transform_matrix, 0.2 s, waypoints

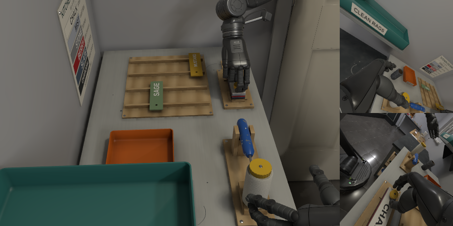R 299 -401 55, 0 0 -100, 30 96 0, 34, tips 15 22 124, 24 71 125, 6 72 126, -10 41 65, -22 40 59. L 510 77 233, -6 -94 -34, -98 -1 19, 96, tips 15 12 123, 21 -106 124, 4 -106 125, -13 -107 122, -28 -104 102. Base. Camera 809 358 721, -27 -71 -66, -93 38 -3
right matrix: -0.955 0.296 -0.002 0.299 0.296 0.955 -0.001 -0.401 0.002 -0.002 -1.000 0.055; gripper: 0.034; thumb: 0.015 0.022 0.124; index: 0.024 0.071 0.125; middle: 0.006 0.072 0.126; ring: -0.010 0.041 0.065; little: -0.022 0.040 0.059
left matrix: 0.182 -0.981 -0.060 0.510 -0.340 -0.006 -0.940 0.077 0.923 0.192 -0.335 0.233; gripper: 0.096; thumb: 0.015 0.012 0.123; index: 0.021 -0.106 0.124; middle: 0.004 -0.106 0.125; ring: -0.013 -0.107 0.122; little: -0.028 -0.104 0.102
base: 0.000 0.000 0.000

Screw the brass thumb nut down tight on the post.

right matrix: -0.997 -0.083 -0.002 0.300 -0.083 0.997 -0.002 -0.402 0.002 -0.002 -1.000 0.054; gripper: 0.035; thumb: 0.016 0.022 0.124; index: 0.024 0.072 0.125; ring: -0.010 0.041 0.066
left matrix: 0.181 -0.982 -0.060 0.511 -0.340 -0.005 -0.940 0.077 0.923 0.191 -0.335 0.233
